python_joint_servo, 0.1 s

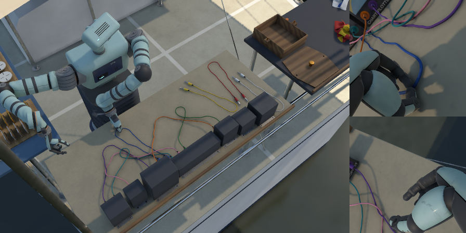R joints 120 131 -98 124 -98 72 -77, 438 -423 219, 56 66 -50, 18 -68 -71, 18, tips 13 18 105, 13 61 105, 5 37 62. L joints 122 4 -102 104 -142 96 -71, 370 -129 -2, 0 0 -100, -100 -10 0, 0, tips 14 -32 91, 16 -44 92, 5 -37 55. Torso joints 170. Base. Camera 1367 -400 1628, -45 30 -84, 60 80 -3
right.servo_j([2.088, 2.279, -1.714, 2.156, -1.710, 1.260, -1.345])
right.gripper.move(0.018)
right.move_thumb(0.013, 0.018, 0.105)
right.move_index(0.013, 0.061, 0.105)
right.move_middle(0.005, 0.037, 0.062)
left.servo_j([2.131, 0.069, -1.782, 1.810, -2.478, 1.673, -1.245])
left.gripper.move(0.000)
left.move_thumb(0.014, -0.032, 0.091)
left.move_index(0.016, -0.044, 0.092)
left.move_middle(0.005, -0.037, 0.055)
torso.move(0.170)
base.move(0.000, 0.000, 0.000)

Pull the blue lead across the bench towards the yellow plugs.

right.servo_j([2.088, 2.280, -1.713, 2.157, -1.710, 1.261, -1.344])
right.move_middle(0.005, 0.037, 0.063)
left.servo_j([2.155, 0.085, -1.763, 1.825, -2.456, 1.681, -1.259])
left.move_thumb(0.015, -0.040, 0.087)
left.move_index(0.017, -0.037, 0.088)
left.move_middle(0.005, -0.037, 0.054)
